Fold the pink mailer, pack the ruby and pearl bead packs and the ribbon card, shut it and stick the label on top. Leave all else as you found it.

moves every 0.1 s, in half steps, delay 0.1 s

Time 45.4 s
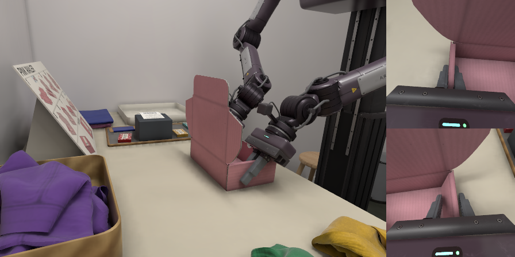C516 R509566430438574473465504593026e552479521 L528568384438574474461500592009e643487402

R498496508
R498498504504500500500
R499498502513500505500e489500486
R499500502517500506500
R500510500
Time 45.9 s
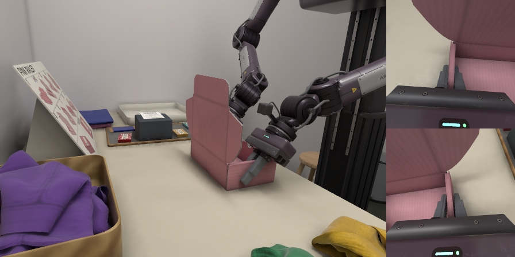C516 R509566432438574473464504593012e551479521 L529568384438574474461500592009e643487401

R501518498504502502500
R500528500
R500536500
hold
R502528501
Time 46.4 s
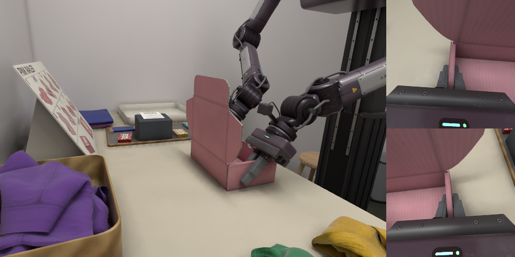C516 R508568432438574474463501593011e552480519 L529568383438574474461500592009e642487401

hold
hold
hold
hold
R498500499500500500500 L498500499
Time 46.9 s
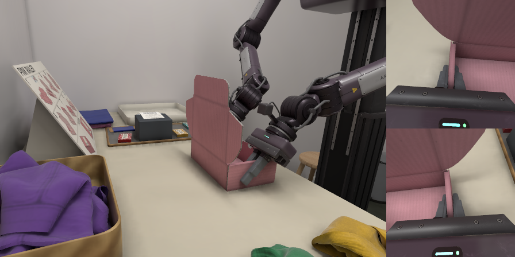C516 R508568432438574475463501593010e552480519 L529568383438574474461500592009e642487401

hold
R499500497500502500504 L501500498
hold
hold
R502498501500500500500 L502498501
L502498501
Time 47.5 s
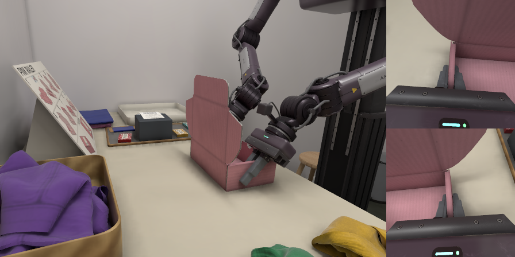C516 R508568431438574474463501593010e551480519 L528568383438574474461500592009e643487401

hold
hold
R502498501500502500521 L502498501500500500521
hold
hold
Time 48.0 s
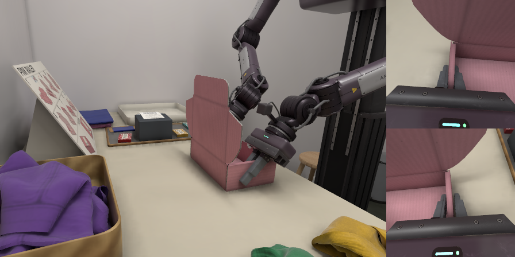C516 R508568432438574475463501593030e551480520 L528568383438575474461500592009e643487401

hold
hold
hold
R506496501 L506494501
R525474508501504503500 L525468508
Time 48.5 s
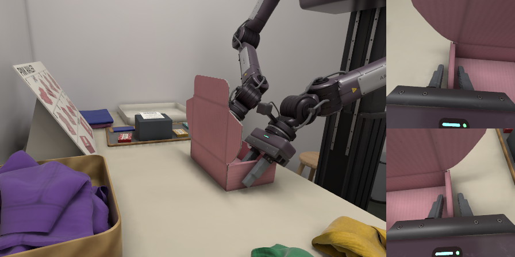C516 R508568432438574475463501593031e552480520 L528568383438575474461500592030e643487401

R543450517502506501528 L547442518
R550430526499506497500 L559428512
R542424533498510495500 L561432495
R517446538499520488500 L555450463
R492474538500526482500 L547470434
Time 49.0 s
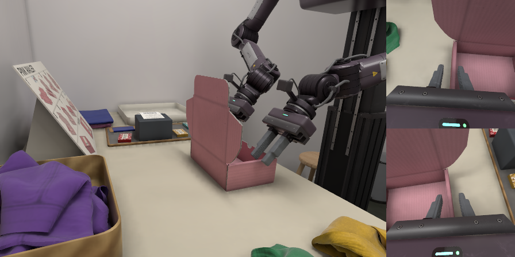C516 R518552438439576479470502595050e551476529 L542552384438575475462500592030e661481400

R481488537501530480500 L546480420501502498500
R483490538501530480500 L547484421501504494520
R483490541499530479500 L547484434506506485500
R483488543499530479500 L545484451508510475500
R483490543499530479500 L541486465510512471500
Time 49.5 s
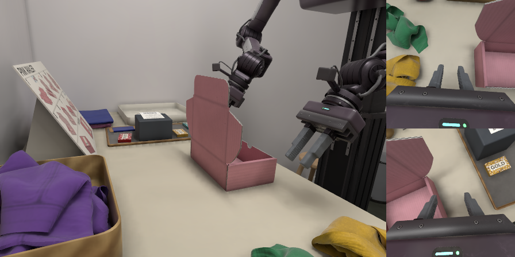C516 R513549449451587495499505600059e562478535 L554547364444580479465500594038e670475389

R481490542499530479500 L537490472511512470500
R481490542499532479500 L535490475509512469500
R479490541500532482500 L532490476508510471500
R475492539499532484500 L521494486506506483500
R475494536500534487500
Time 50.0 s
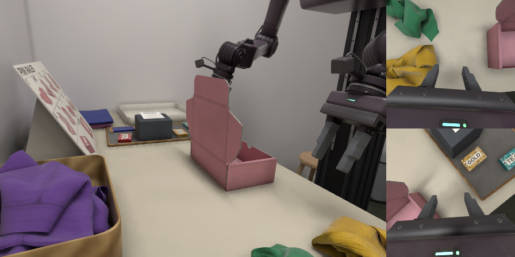C516 R508546460469595506529503596059e578484528 L563544356466593490475501597050e663479388

R474496534500536491500
R469496529499536493500
R466496523498536495500 L501498503
R466500518499536497500
R464500517500536500500
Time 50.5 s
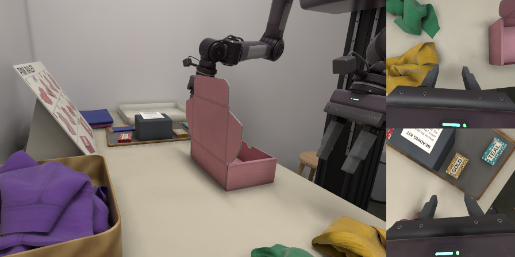C516 R499546467480597514559501580059e576486519 L564544356467594492475500597050e662480388

R463500519500536500500
R466500518500536500500
R466500518500536500500
R464500517501536503500
R464500517501536503500
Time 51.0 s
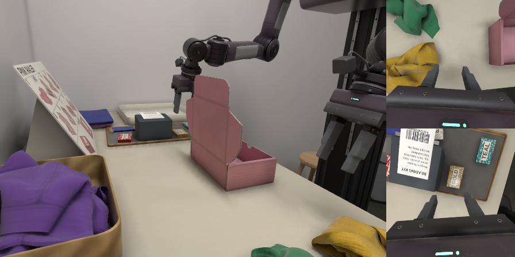C516 R489546472487597520583500555059e568486513 L564544356467594492475500597050e662480388

R464500517500536500500
R464500517498536499500
R464500517500536500500
R466500518500536500500
R464498517500536500500
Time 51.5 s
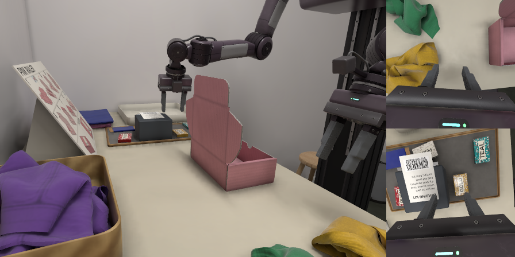C516 R479547477494597523597500523059e558484506 L564544356467594492475500597050e662480388

R468498515500534500500
R482498509499520502500
R495500504
hold
hold
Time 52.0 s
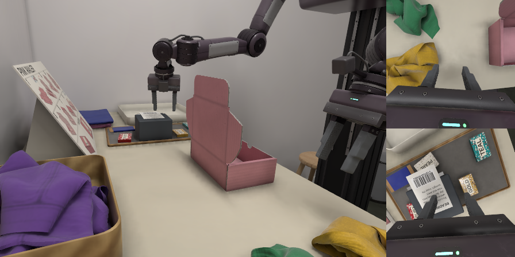C516 R473547479499597524600501504059e554483503 L564544356467594492475500597050e663480389

B501500501
B507495507
B519487516
B531478526
B540473532
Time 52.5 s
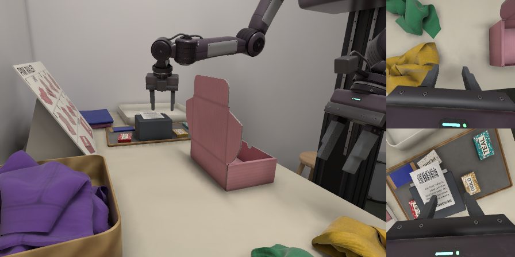C516 R468546475497597524600501507059e543483501 L562544355466594491472500596050e656480392

B542472534
B538475532
L505500498500500500500 B529481525
B516489515
hold
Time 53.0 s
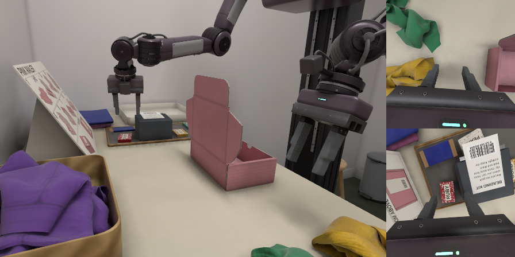C516 R440548461496597523598500518059e518483496 L548544352469594487462500592050e642479399

hold
hold
hold
hold
hold
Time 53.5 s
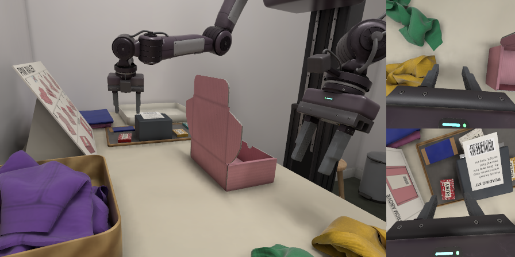C516 R443546461495597523598501519059e518483496 L550544352468594487461500592050e642480399

L501498503
hold
hold
hold
R494530499
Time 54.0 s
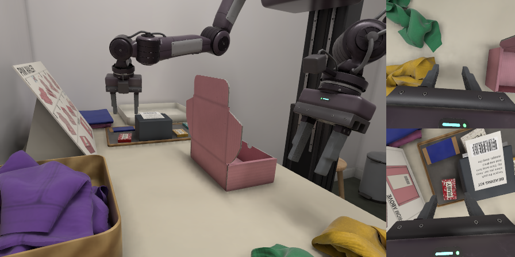C516 R442547461495597523598501519059e518483496 L550544352468594487461500592050e642480399

R487560495501500498500
R493568496
R498562499
R504556502
R502546501
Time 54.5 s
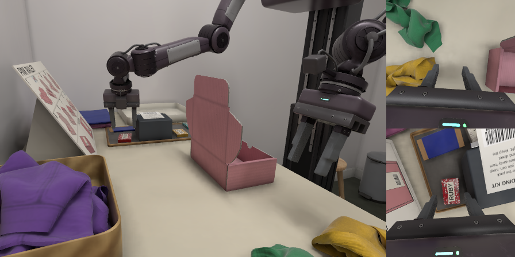C516 R440561460496597524598499519059e517481488 L549544352468594487461500592050e642480399

R502536501
R500524500
R502514501
hold
hold
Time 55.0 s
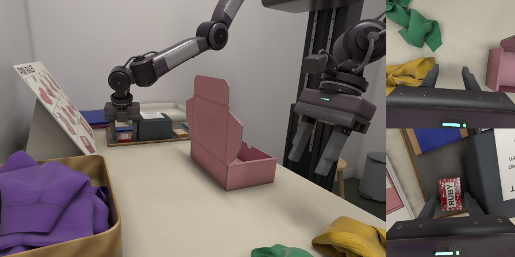C516 R440570460496597524598500519059e515479484 L549544352468594487461500592050e642480399

R501496503500500500496
hold
R501498503
hold
hold
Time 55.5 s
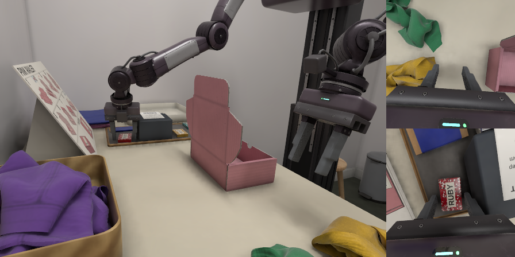C516 R440570460496597524598500519055e515479484 L550544352468594487461500592050e642480399

R502498501499500502496
hold
R502498501500500500496
hold
R502498501500500500496
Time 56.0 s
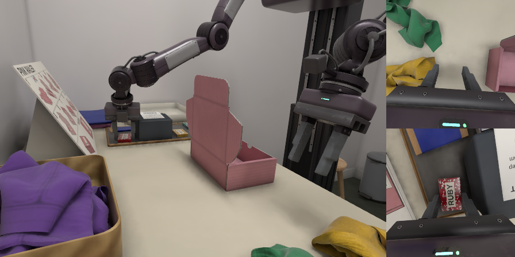C516 R440570460495597523598500519047e515479484 L550544352468594487461500592050e642480399

hold
R501498503500500500496
hold
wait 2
R501454503
R501410503
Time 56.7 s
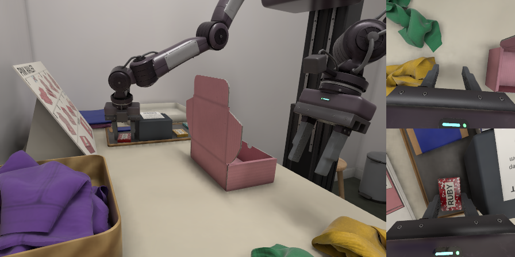C516 R440566460495597524598500519045e516480486 L549544352468594487461500592050e642480399

R508394502500496500500
R516402504500492500500
R536434505501480498500
R551470506501468498500
R557490507501464498500
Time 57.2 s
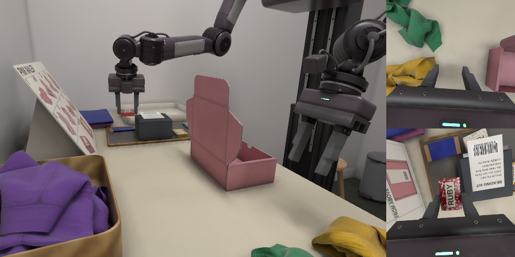C516 R446546460492597522594500533045e522484500 L549544352468594487461500592050e642480399

R558496505500464500500
R558498505500464500500
R557500507500464500500
R554500508500464500500
R555500506500464500500
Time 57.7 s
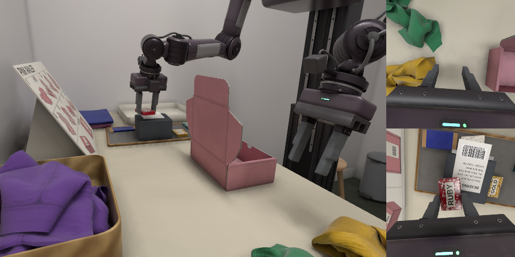C516 R462545462484597518577501563045e534486513 L550544352468594487461500592050e642480399

R555498506500464500500
R555498506500464500500
R555498506500464500500
R555500506500464500500
R558500505500464500500
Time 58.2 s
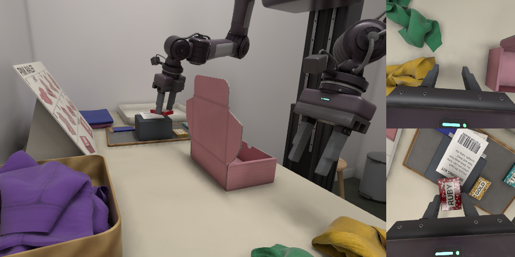C516 R477545463479597512551501586045e544484525 L550544352468594487461500592050e642480399

R557498507500464500500
R555498506500464500500
R555500506500464500500
R555500506500464500500
R555498503500464500500
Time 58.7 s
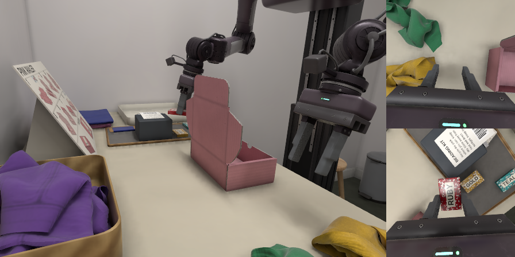C516 R491545464476597505521501598045e551480535 L550544352468594487461500592050e642480399

R558498492500464500500e490476542
R560500479500464500500e467480535
R560500454501466498500
R556500430501470498500
R548502415500478500500
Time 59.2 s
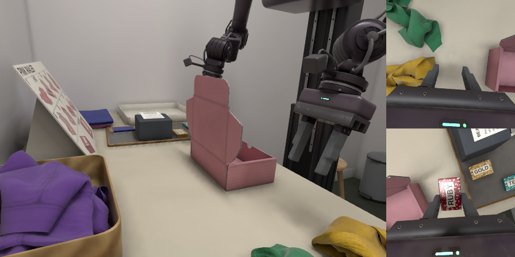C516 R508545454476597497485500599045e541476542 L549544352468594487461500592050e642480399

R542502405498484499500
R539500403498486499500
R537498402500488500500
R535500401500490500500
R534500403498490499500
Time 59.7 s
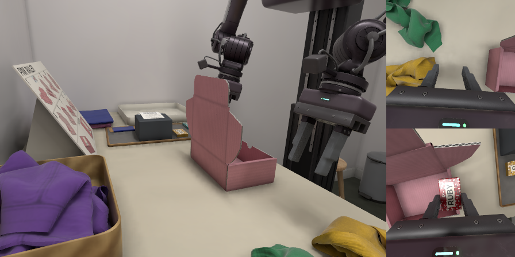C516 R518546427476597494473499596045e529484520 L550544352468594487461500592050e642480399

R534500403498488499500
R533500405498488499500
R532504406500490500500
R531514413500490500500
R521540441498492499500
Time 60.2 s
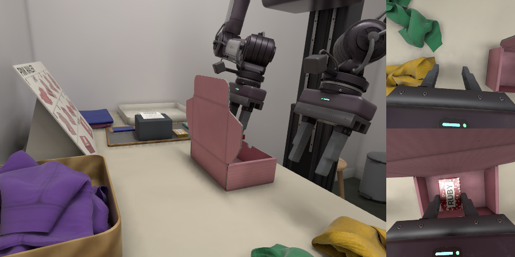C516 R527548401477597492463499593045e531487494 L550544352468594487461500592050e642480399

R510568471
R503582495
R503580504
R502564505
R500542504500500500510
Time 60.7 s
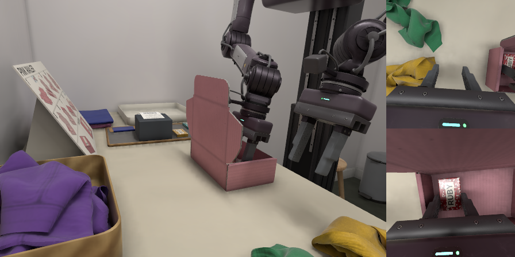C516 R528568396478597491462500592045e537487487 L550544352468594487461500592050e642480399

R498520504
hold
hold
hold
R501500503
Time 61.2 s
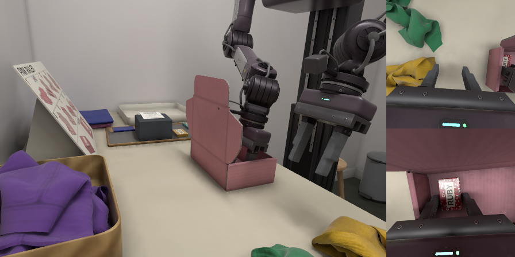C516 R528570396478597491462500592055e538487486 L550544352468594487461500592050e642480399

hold
hold
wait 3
R500498504
hold
hold
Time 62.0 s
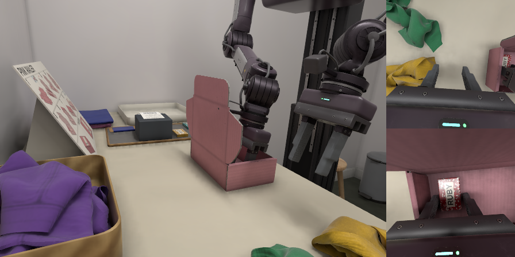C516 R528570397478597491462500592055e538487487 L550544352468594487461500592050e642480399

hold
R499452502
R498406504499498502527
R497394514499496502500
R492406529500494500500
R481436558499484502500
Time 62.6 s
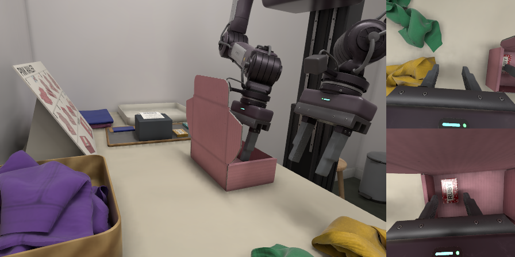C516 R527555398477597490460500592055e534487492 L550544352468594487461500592050e642480399

R471470586496476503500
R468490603496472503500
R467496604498470504500
R466498602498470504500e511470614 L501498503
R466498602498470504500e524462611
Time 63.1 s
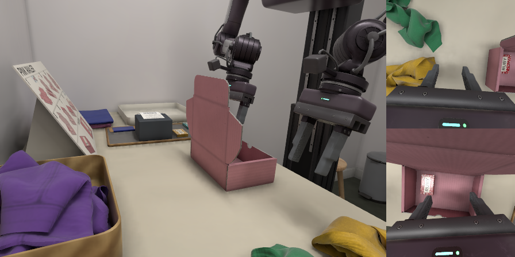C516 R520546419478596483441501581082e531485519 L549544352468594487461500592050e642480399

R466498602497470505500e538458605
R468498601497470505500e543454596
R467496600496470503500e534448583
R462498600496470503500
R455500596498468504500
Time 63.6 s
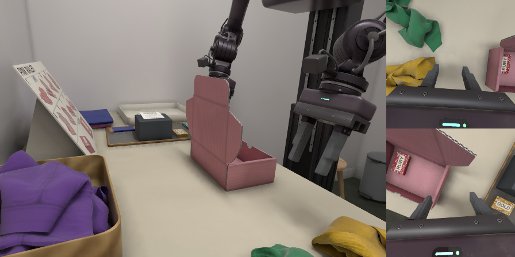C516 R510545450482595473419501558082e541469551 L550544352468594487461500592050e642480399

R450500589499466502500
R445498580499464502500
R443500572499462502500
R441502562500462500500
R440500555500464500500
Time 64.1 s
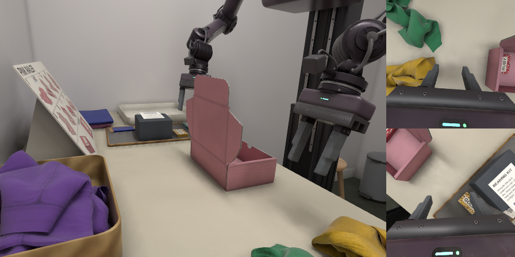C516 R497545470489594467405500530082e532455561 L549544352468594487461500592050e642480399

R439500549500464500500
R437500548500462500500
R439500549500462500500
R439500549502462501500
R439502549502464501500
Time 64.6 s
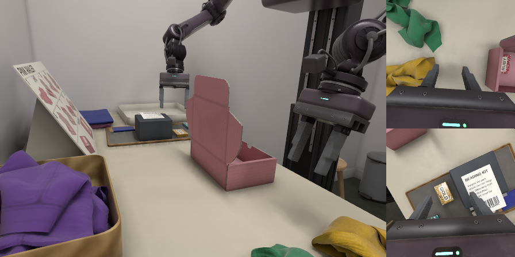C516 R478546486503594466400500491082e517446561 L549544352468594487461500592050e642480399

R438500551500464500500
R440500550500462500500
R439500549502462501500
R439500549502462501500
R444500543500466500500
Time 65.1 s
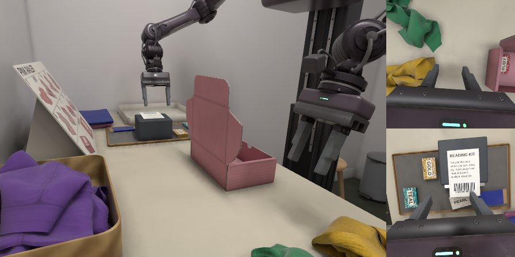C516 R460546500515594469410500457082e506447553 L549544353468594487461500592050e642480399

R467498526500478500500
R491498509
hold
hold
hold
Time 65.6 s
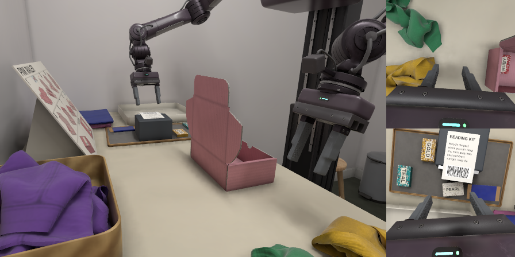C516 R454547505519594471417500445082e502448549 L549544353468594487461500592050e642480399

hold
R502498496
hold
R504498497
hold
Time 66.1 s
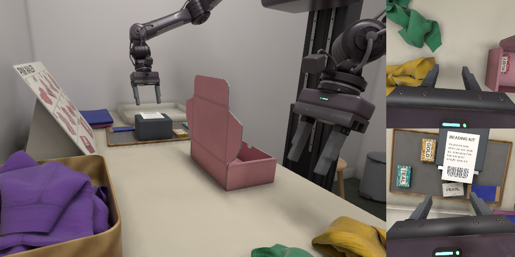C516 R454547505519594472416500445082e502449549 L549544353469594487461500592050e642480399

hold
hold
R505542494
R509584487
R512590477
R511574474
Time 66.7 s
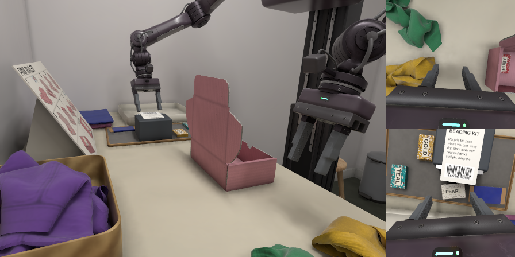C516 R455558503519594471416500445082e501456542 L549544353468594487461500592050e642480399

R511554483
R507534495
R503516499
hold
hold
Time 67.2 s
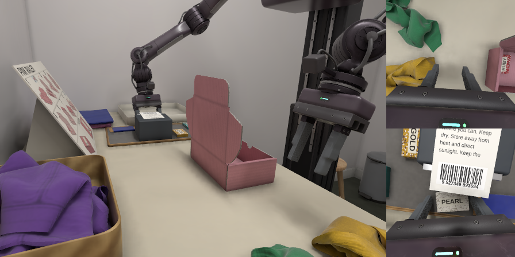C516 R456570500519594471416500445082e500461536 L549544353468594487461500592050e642480399

R502498501499500502496
hold
hold
hold
hold
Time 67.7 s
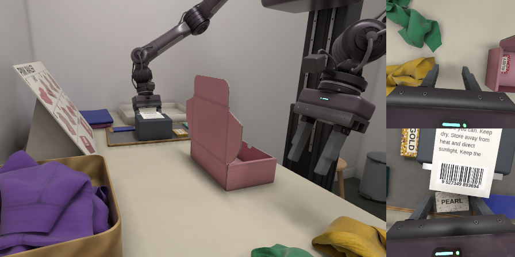C516 R456570500518594471416499445078e501461536 L549544353468594487461500592050e642480399

R503498499500500500496
hold
R503498499500500500496
hold
R502498501500500500496
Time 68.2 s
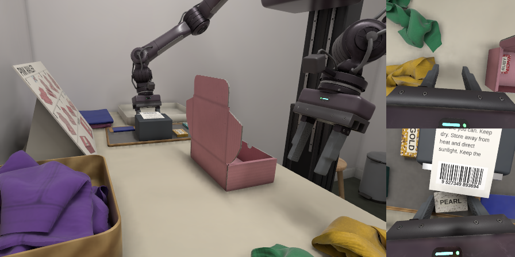C516 R456570500519594471416500445070e501461536 L549544353468594487461500592050e642480399

hold
hold
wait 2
R499468511
R494434520
R494410521
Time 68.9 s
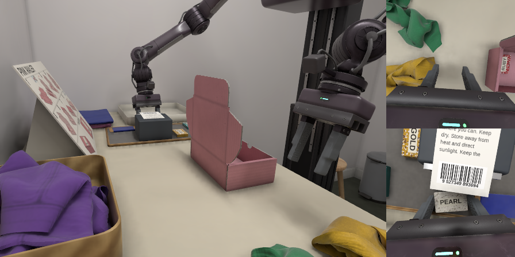C516 R456567501519594471416500445070e501459538 L549544352469594487461500592050e642480399

R499400515
R518408496500502500500
R541428472
R566460451500504500500
R581488438
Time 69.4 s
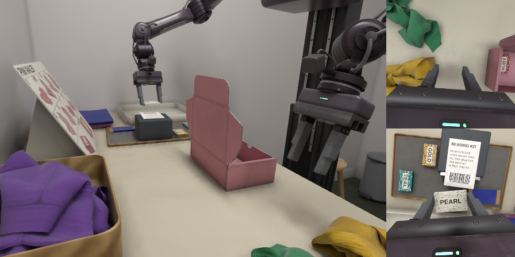C516 R460543500517594471416499446070e505445554 L549544353468594487461500592050e642480399

R588502433498506499500e527512514
R588504433498506499500e526518507
R588504433500506500500
R587504432500506500500
R587504432
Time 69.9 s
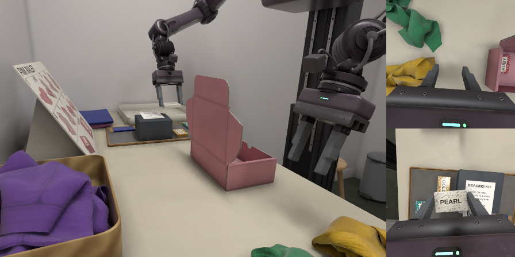C516 R483544481516594471413500451070e512449556 L549544353468594487461500592050e642480399

R583502430498504499500
R578504423500506500500
R572504418500506500500
R561502412500506500500
R554502408500506500500
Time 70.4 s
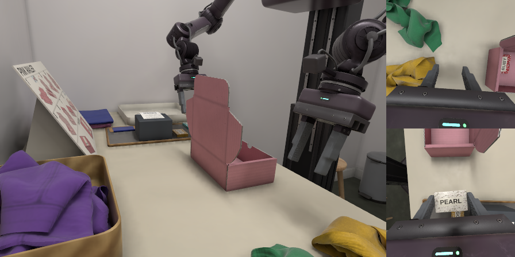C516 R502545462515594469411500455070e516459551 L549544353468594487461500592050e642480399

R546502402500504500500
R540504399500504500500
R536504399500506500500
R533510405
R525536430499504502500
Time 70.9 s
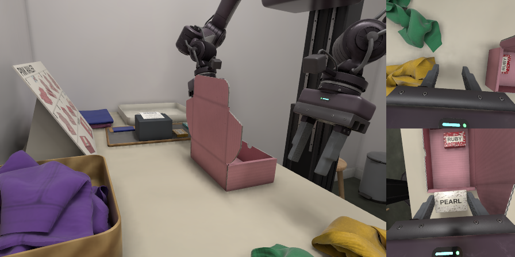C516 R514546435514594469409500460070e519476531 L549544352468594487461500592050e642480399

R516564461
R507582486
R502584501
R499570506
R497546505500500500510
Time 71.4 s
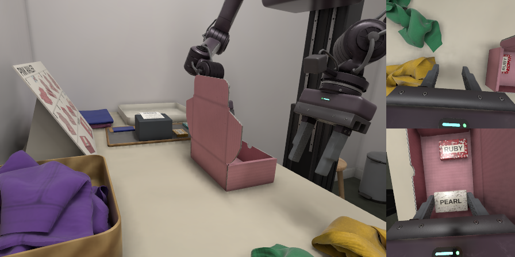C516 R518566424513594469408500461070e522481520 L550544352468594487461500592050e642480399

R500522504500500500509
R501506503
hold
hold
hold
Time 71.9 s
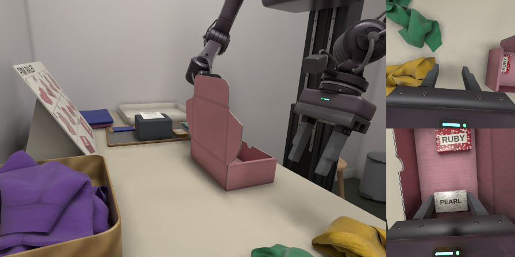C516 R518570424513594469408500461070e522481519 L549544352468594487461500592050e642480399

hold
hold
hold
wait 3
R500500504
hold
